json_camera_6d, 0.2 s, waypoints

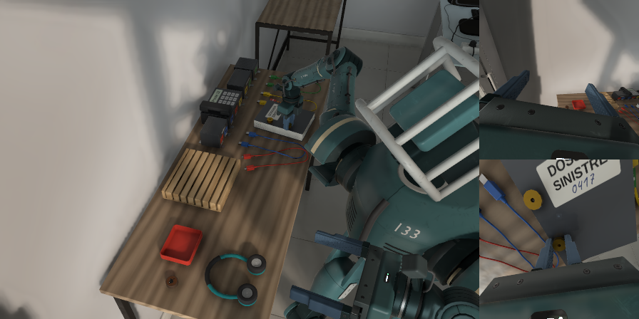R 194 -138 1621, 1 70 71, 64 -55 54, 23. L 109 159 620, -90 -24 36, 43 -52 74, 110. Base. Camera 1112, -2 -70 -71
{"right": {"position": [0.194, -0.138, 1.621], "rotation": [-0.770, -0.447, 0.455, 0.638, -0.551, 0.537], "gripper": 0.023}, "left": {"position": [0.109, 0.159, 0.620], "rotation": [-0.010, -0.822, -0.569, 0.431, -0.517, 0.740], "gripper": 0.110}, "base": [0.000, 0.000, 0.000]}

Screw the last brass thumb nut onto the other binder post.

{"right": {"position": [0.194, -0.137, 1.621], "rotation": [0.091, -0.703, 0.706, 0.996, 0.055, -0.074], "gripper": 0.018}, "left": {"position": [0.109, 0.159, 0.620], "rotation": [-0.010, -0.822, -0.569, 0.431, -0.517, 0.740], "gripper": 0.110}, "base": [0.000, 0.000, 0.000]}
